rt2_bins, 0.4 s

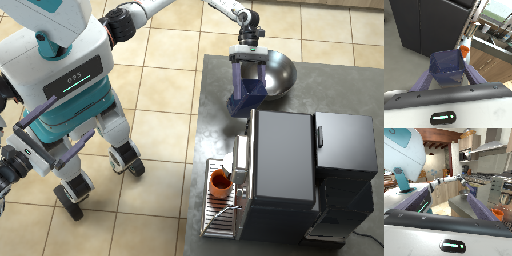R 331 -100 1325, -22 97 -7, 95 20 -22, 128. L 499 435 1111, 69 -54 -48, -38 -83 41, 85. Camera 1037 -273 2421, -38 32 -87, 64 77 1

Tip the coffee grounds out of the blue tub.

0 128 128 128 128 128 128 0 107 160 143 88 149 158 94
